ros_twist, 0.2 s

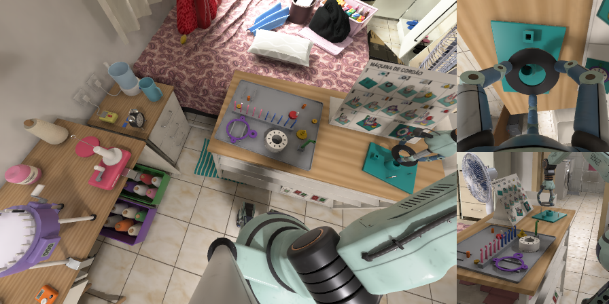R 437 -439 114, 0 0 -100, 75 -66 0, 80, tips 0 -47 147, 42 24 147, -42 24 147. Base. Camera 26 225 704, 35 10 -93, 26 -96 0

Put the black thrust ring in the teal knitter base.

twist: {linear: {x: -0.035, y: -0.102, z: -0.034}, angular: {x: 0.02, y: 0.00, z: -0.23}}
gripper: {position: 0.065}
thumb: {thumb_x: 0.000, thumb_y: 0.000, thumb_z: 0.000}
index: {index_x: 0.000, index_y: 0.000, index_z: 0.000}
middle: {middle_x: 0.000, middle_y: 0.000, middle_z: 0.000}
cmd_vel: {linear: {x: 0.000, y: 0.000}, angular: {z: 0.00}}
